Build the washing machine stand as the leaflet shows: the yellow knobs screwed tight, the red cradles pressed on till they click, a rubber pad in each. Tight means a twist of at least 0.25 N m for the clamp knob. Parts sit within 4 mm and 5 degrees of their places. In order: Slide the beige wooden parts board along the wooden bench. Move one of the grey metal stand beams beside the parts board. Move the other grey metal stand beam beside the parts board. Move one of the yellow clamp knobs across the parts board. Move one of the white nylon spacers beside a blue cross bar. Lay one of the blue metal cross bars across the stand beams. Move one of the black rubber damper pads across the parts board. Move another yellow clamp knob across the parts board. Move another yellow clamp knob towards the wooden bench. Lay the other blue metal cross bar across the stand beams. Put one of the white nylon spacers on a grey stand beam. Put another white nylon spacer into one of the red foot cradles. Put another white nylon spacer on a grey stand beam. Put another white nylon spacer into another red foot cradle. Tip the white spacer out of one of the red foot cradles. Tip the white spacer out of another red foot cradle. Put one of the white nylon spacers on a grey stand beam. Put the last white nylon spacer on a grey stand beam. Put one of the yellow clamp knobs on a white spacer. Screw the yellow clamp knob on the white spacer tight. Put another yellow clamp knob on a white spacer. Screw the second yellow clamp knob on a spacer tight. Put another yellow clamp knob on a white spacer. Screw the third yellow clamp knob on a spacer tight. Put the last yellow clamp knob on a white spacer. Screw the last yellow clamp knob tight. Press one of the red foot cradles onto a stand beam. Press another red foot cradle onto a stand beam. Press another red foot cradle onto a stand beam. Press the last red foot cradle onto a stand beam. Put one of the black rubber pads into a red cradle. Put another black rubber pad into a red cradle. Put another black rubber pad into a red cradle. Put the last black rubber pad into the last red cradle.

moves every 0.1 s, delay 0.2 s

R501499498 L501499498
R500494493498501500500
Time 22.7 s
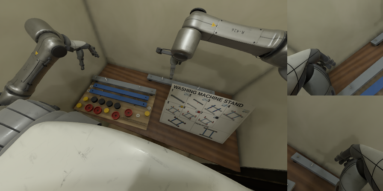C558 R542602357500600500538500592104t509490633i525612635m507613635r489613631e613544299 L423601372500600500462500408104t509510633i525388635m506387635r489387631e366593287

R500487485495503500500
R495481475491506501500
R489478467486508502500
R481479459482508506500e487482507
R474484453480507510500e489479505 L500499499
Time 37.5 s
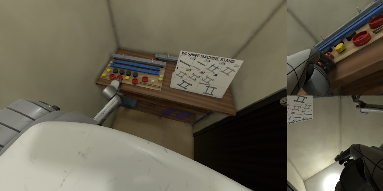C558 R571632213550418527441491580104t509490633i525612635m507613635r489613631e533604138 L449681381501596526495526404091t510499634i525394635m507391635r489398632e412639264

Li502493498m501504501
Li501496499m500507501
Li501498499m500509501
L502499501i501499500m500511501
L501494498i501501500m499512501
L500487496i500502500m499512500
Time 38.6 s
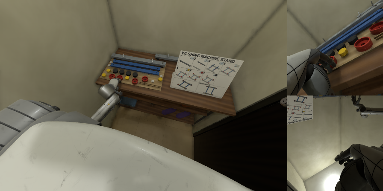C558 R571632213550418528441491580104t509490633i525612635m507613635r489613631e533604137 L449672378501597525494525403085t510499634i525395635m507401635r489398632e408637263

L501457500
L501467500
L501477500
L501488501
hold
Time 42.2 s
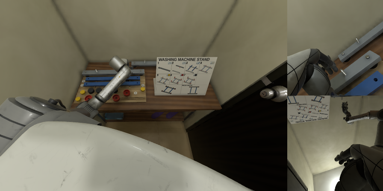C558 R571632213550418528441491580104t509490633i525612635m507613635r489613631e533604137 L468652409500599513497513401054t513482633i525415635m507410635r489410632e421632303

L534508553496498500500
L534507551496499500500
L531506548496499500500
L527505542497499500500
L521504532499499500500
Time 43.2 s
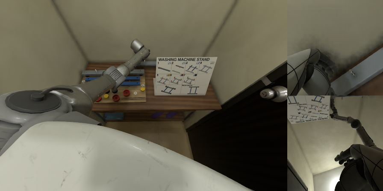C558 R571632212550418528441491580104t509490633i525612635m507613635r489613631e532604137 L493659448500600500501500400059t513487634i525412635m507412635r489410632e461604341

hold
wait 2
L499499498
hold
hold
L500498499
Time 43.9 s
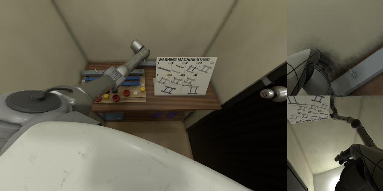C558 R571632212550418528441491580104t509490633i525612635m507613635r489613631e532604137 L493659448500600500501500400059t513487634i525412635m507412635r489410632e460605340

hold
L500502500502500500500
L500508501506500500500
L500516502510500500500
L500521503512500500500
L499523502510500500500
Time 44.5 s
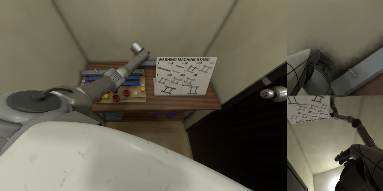C558 R571632212550418528441491580104t509490633i525612635m507613635r489613631e532604137 L493662448500600506501506400059t513487634i525412635m507412635r489410632e460606340

L500519501
L500515499
L500510499
L500505498498500500500
L500500498493500500500
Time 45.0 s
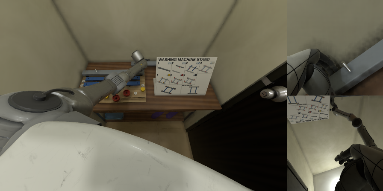C558 R571632212550418528441491580104t509490633i525612635m507613635r489613631e532604137 L493672450500599516501516401059t513487634i525412635m507412635r489410632e462609337

L500496497489500500500
L500495496488500500500
L500496497491500500500
L500497498
hold
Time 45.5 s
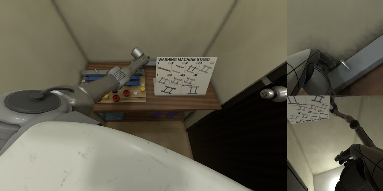C558 R571632212550418528441491580104t509490633i525612635m507613635r489613631e532604137 L493672449500600502501502400060t513487634i525411635m507411635r489410632e466604340

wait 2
Lt500497500i500501500m500501500
Lt501494500m500501500
Lt501491501m500501500
Lt502489501
Lt500494499i500506500m500503499r500501500
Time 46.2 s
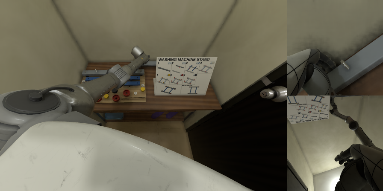C558 R571632212550418528441491580104t509490633i525612635m507613635r489613631e532604137 L493672448500600500501500400058t513484634i525410635m507410636r489410632e467601341

Lt501482495i499515499m500508499r500503500
Lt502470489i498523497m500512498r500506499
Lt503466487i498524496m499512498r500507499
L494498498t503463486i498527495m499516497
L482498498t503463486i499528494
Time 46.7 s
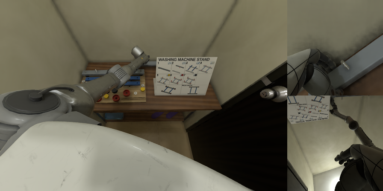C558 R571632212550418528441491580104t509490633i525612635m507613635r489613631e533604137 L493672448500600500501500400045t515473633i525413635m507412635r489412631e467602341

L470498498t503463485r500506499
L461498499t504462485
L458498499t504462484
L457498499t504462484
L458498499t504462484e469505497
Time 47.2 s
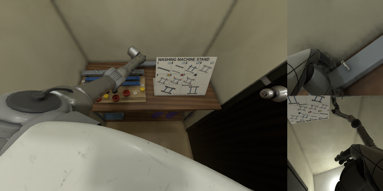C558 R571632212550418528441491580104t509490633i525612635m507613635r489613631e532604137 L484672448500600500501500400044t515474634i525414635m506414635r489413631e459606340

L458498499t504462484
L457498499t504462485
L458498498t504462485
L458498498t504462485r500505500
L458498499t504462485i497526494
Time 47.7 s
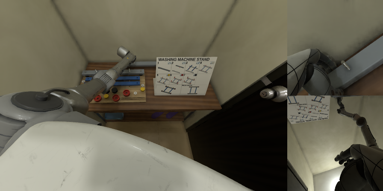C558 R571632212550418528441491580104t509490633i525612635m507613635r489613631e532604137 L465672448500600500501500400044t515474633i526414635m507414635r489413631e445609338

L461498499t504462485
L467498499t504462485r500506499
L476498499t504462485
L486498499t504462485
Lt504461485
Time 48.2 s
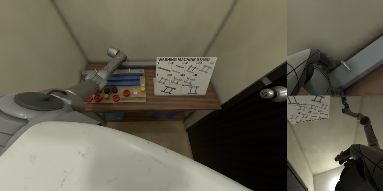C558 R571632212550418528441491580104t509490633i525612635m507613635r489613631e533604137 L447672448500600500501500400044t515474633i525414635m507414635r489413631e434609336

Lt504461485
Lt504462485
Lt501480494i499513498m500507498r500503500
Lt500501500i500501500m500501500r500501500
Li500499500m500499500r500499500
hold
Lt500499500i500499500m500499500r500499500
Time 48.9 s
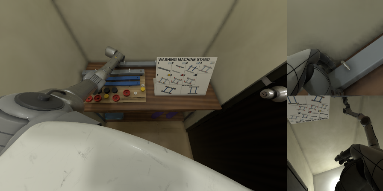C558 R571632212550418528441491580104t509490633i525612635m507613635r489613631e533604137 L444672448500600500501500400046t514475633i525414635m507414635r489413631e433608336

Lt500500499i500499500m500499500r500498500
Lt499504500i500495500m500495500r500495500
Lt498511500i500493500m500493500r500493500
Lt498511501i500495500m500495500r500496500
Lt499506500i500499500m500499500r500499500
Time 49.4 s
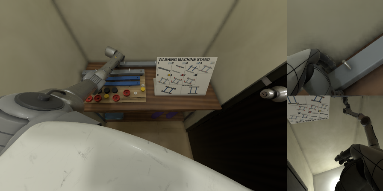C558 R571632212550418528441491580104t509490633i525612635m507613635r489613631e533604137 L443672448500600500501500400051t514478633i525411635m507411636r489410631e433608336

L501495499i500502500m500502500r500502500
L501490499i500503500m500503500r500503500
L500481499i500503500m500503500r500503500
L500472498i500503500m500503500r500503500
L507465493i500503500m500503500
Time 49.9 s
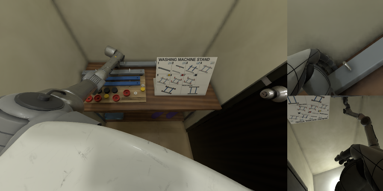C558 R571632212550418528441491580104t509490633i525612635m507613635r489613631e533604137 L444670448500600500501500400063t512487634i525408635m507408636r489408631e432608336

L519463484i500502500
L533469473500501500500
L545480464499502500500
L551489459e505521481
L553493458e509520482
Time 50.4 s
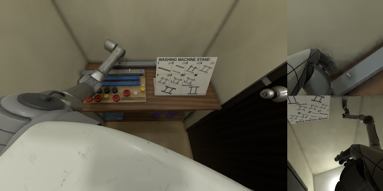C558 R571632212549418528441491580104t509490633i525612635m507613635r489613631e533604137 L450655442500600501501501400060t512487633i525411635m507411636r489411631e428612332

L552493458499501500500
L553492458499502499500
L553492457
L553492457499502500500
L551493459
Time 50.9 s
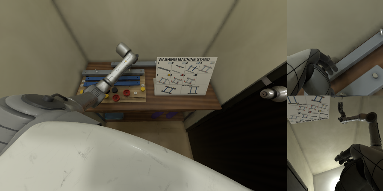C558 R571632212550418528441491580104t509490633i525612635m507613635r489613631e533604137 L476650422500600501499501400060t512487633i525411635m507411636r489411631e432622323

L547493462
L539494468499501500500
L529496476
L517497485
L507498493
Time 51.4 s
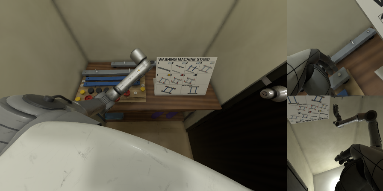C558 R571632213550418528441491580104t509490633i525612635m507613635r489613631e532604137 L500646402500600501497501400060t512487633i525411635m507411636r489411631e444629316

L502499498
hold
hold
B503502505
B509506519
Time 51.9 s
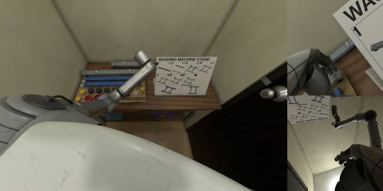C558 R571632213550418528441491580104t509490633i525612635m507613635r489613631e533604137 L504646399500600500496500400060t512487633i525411635m507411636r489411631e447629315

B516511534
B519514542
B517513537
B510507522
hold
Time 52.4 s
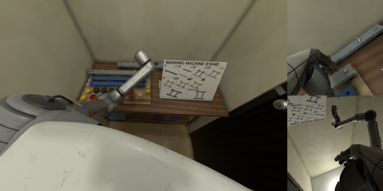C558 R571632213550418528441491580104t509490633i525612635m507613635r489613631e532604138 L504646399499600500496500400060t512487633i525411635m507411636r489411631e447630316

hold
hold
hold
hold
hold
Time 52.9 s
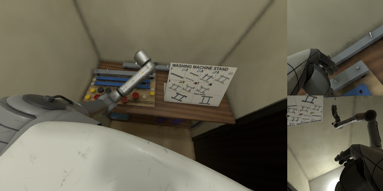C558 R571632213550418527441491580104t509490633i525612635m507613635r489613631e532604138 L504645399500600500496500400060t512487633i525411635m507411636r489411631e447630316

hold
hold
L504501508
L509506520500501500500
L516511533500502500500
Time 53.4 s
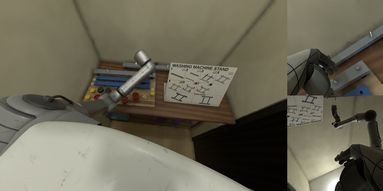C558 R571632212550418528441491580104t509490633i525612635m507613635r489613631e533604137 L504646399500600500496500400060t512487633i525411635m507411636r489411631e447629315

L521514542501503500500
L524515549501503499500
L525516551501503499500
L523514548
L520512542502502499500
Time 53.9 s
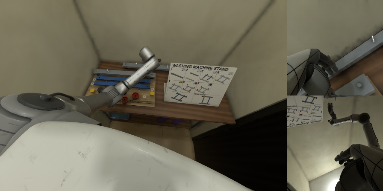C558 R571632212550418528441491580104t509490633i525612635m507613635r489613631e533604137 L513652416499600499493499400060t512487633i525411635m507411636r489411631e456621325

L515509532502502499500
L510506522
L505502511
hold
hold
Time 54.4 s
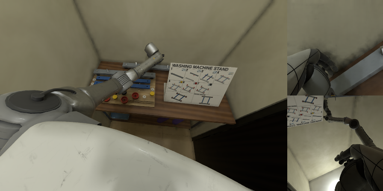C558 R571632212550418528441491580104t509490633i525612635m507613635r489613631e532604137 L522659436500600499489499401060t512487633i525411635m507411636r489411631e471606337

hold
hold
hold
L499510501505500500500
L497521502509501499500
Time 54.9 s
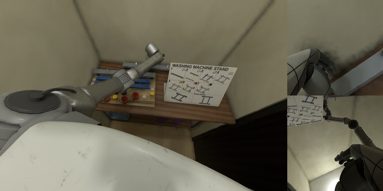C558 R571632212550418528441491580104t509490633i525612635m507613635r489613631e532604137 L522659437500600500489500401060t512487633i525411635m507411636r489411631e472606337

L497528501508501499500
L498525501
L500519500502500500500
L500512499
L499505498498500500500
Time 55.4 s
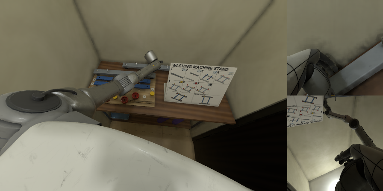C558 R571632212550418528441491580104t509490633i525612635m507613635r489613631e533604137 L522670438501600509489509401060t512487633i525411635m507411636r489411631e473609334

L499500498495500500500
L500497498493500500500
L500497498494500501500
hold
hold
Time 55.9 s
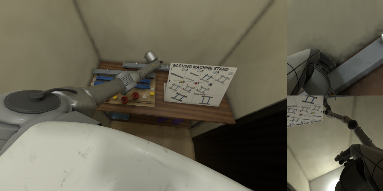C558 R571632212550418528441491580104t509490633i525612635m507613635r489613631e532604137 L522672438500600502489502401060t512487633i525411635m507411636r489411631e476606335

hold
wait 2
L499498499
L498498499
hold
hold
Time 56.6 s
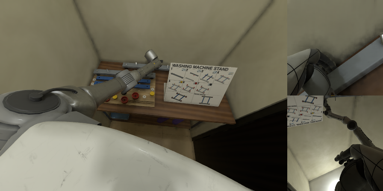C558 R571632212550418528441491580104t509490633i525612635m507613635r489613631e532604137 L522672437500600501489501401060t512487633i525411635m507411636r489411631e477605336

hold
Lt501497501i500504500m500504500r500503500
Lt501493501i500507500m500507500r500507500
Lt502490501i500506500r500510500
Lt502489500i500499500m500499499r500499500
Lt500493499i499505500m500503499r500502500
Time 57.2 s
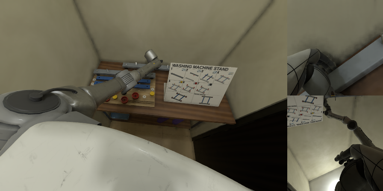C558 R571632212550418528441491580104t509490633i525612635m507613635r489613631e532604137 L521672437500600501489501401052t513483634i525414636m507414636r489414632e476605336

Lt501479495i499514498m500508498r500504499
Lt503466488i498525495m500514497r500507499
Lt503464486i498525493m499515496r500508499
L500495498t504461485i498528493m499518496r500508499
L500488498t504461485
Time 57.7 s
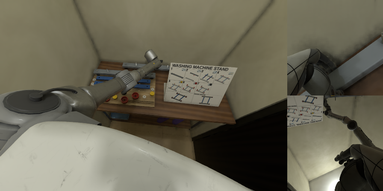C558 R571632212550418528441491580104t509490633i525612635m507613635r489613631e532604137 L521672437500600501489501401044t514476634i525416636m507416635r489415631e476605336

L495478496t504460485m500516496
L487467491500500500500t504458484i498525494r500507499e471512499
L474459483t504458484m500514496
L462458476t504460485i498523494
L456462472t503461486m499513496
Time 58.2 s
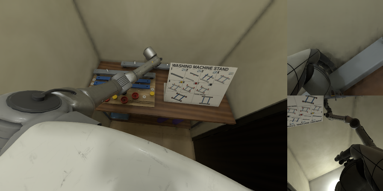C558 R571632212550418528441491580104t509490633i525612635m507613635r489613631e532603136 L518664434499600501489501401044t514478634i525418635m507418635r489417631e469609335

L457467472t503462487i499522495
L465471477t503463487m500513497r500506499
L475477484t503463487
L486485490t503464488i498521495m500512497
L494492495t503464488
